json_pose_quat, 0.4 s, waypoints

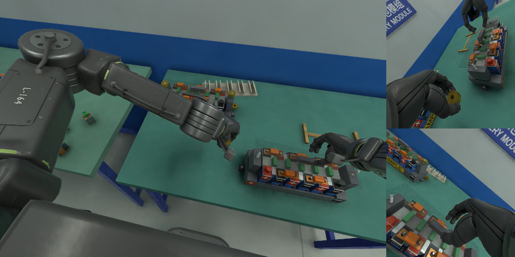R 407 -275 1024, -2 8 -100, 100 -2 -2, 25, tips 13 20 104, 20 58 106, 5 58 105, -8 34 55, -18 33 50. L 404 -24 1019, 0 0 -100, -82 57 0, 22, tips 13 -21 104, 20 -56 105, 5 -56 105, -8 -36 47, -18 -35 43. Base. Head 12 55. Camera 124 14 1467, 56 12 -82, 21 -98 0
{"right": {"position": [0.407, -0.275, 1.024], "rotation": [0.035, -0.712, -0.701, -0.024], "gripper": 0.025, "thumb": [0.013, 0.020, 0.104], "index": [0.020, 0.058, 0.106], "middle": [0.005, 0.058, 0.105], "ring": [-0.008, 0.034, 0.055], "little": [-0.018, 0.033, 0.050]}, "left": {"position": [0.404, -0.024, 1.019], "rotation": [0.001, -0.462, 0.887, -0.001], "gripper": 0.022, "thumb": [0.013, -0.021, 0.104], "index": [0.020, -0.056, 0.105], "middle": [0.005, -0.056, 0.105], "ring": [-0.008, -0.036, 0.047], "little": [-0.018, -0.035, 0.043]}, "base": [0.000, 0.000, 0.000], "head": [0.210, 0.959]}

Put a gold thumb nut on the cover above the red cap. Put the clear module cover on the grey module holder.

{"right": {"position": [0.405, -0.273, 0.998], "rotation": [0.030, -0.710, -0.703, -0.026], "gripper": 0.017, "thumb": [0.013, 0.024, 0.104], "index": [0.020, 0.052, 0.106], "middle": [0.005, 0.053, 0.105]}, "left": {"position": [0.404, -0.024, 1.020], "gripper": 0.007, "thumb": [0.014, -0.033, 0.101], "index": [0.019, -0.050, 0.103], "middle": [0.005, -0.049, 0.103]}, "head": [0.213, 0.959]}
